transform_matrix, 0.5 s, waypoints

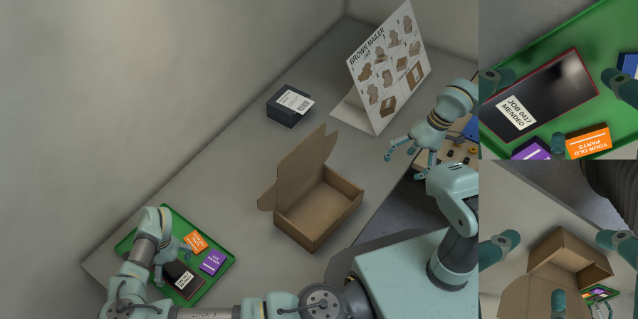R 432 -207 190, 5 34 -94, -66 72 22, 88, tips 0 -52 147, 45 26 147, -45 26 146. L 424 501 43, 8 6 -99, 83 54 10, 98, tips 0 57 147, 49 -29 147, -49 -28 147. Base. Camera -225 387 1208, 62 -12 -77, -28 -96 -8
right matrix: -0.754 -0.655 0.052 0.432 -0.604 0.722 0.338 -0.207 -0.259 0.223 -0.940 0.190; gripper: 0.088; thumb: 0.000 -0.052 0.147; index: 0.045 0.026 0.147; middle: -0.045 0.026 0.146
left matrix: -0.547 0.833 0.082 0.424 0.837 0.543 0.059 0.501 0.004 0.100 -0.995 0.043; gripper: 0.098; thumb: 0.000 0.057 0.147; index: 0.049 -0.029 0.147; middle: -0.049 -0.028 0.147
base: 0.000 0.000 0.000

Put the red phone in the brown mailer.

right gripper: 0.089; index: 0.045 0.026 0.146; middle: -0.045 0.027 0.146
left matrix: -0.546 0.833 0.084 0.424 0.838 0.543 0.058 0.501 0.003 0.102 -0.995 0.017; gripper: 0.093; thumb: 0.000 0.052 0.147; index: 0.046 -0.027 0.147; middle: -0.046 -0.026 0.147
